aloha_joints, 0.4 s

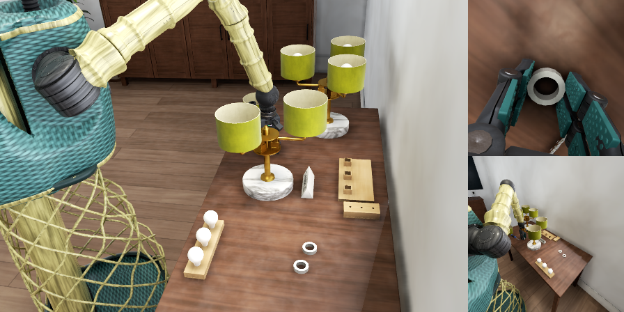R joints 114 -14 2 94 11 -20 108, 745 -81 21, 0 -1 -100, -97 24 0, 39. Torso joints 689. Base. Camera 0 -1370 937, 35 77 -53, 89 -46 -7
[1.994, -0.246, 0.030, 1.633, 0.185, -0.355, 1.880, 0.35, 0.689, 0.000, 0.000, 0.000]

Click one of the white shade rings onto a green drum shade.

[2.043, -0.246, 0.036, 1.659, 0.190, -0.376, 1.875, 0.25, 0.689, 0.000, 0.000, 0.000]
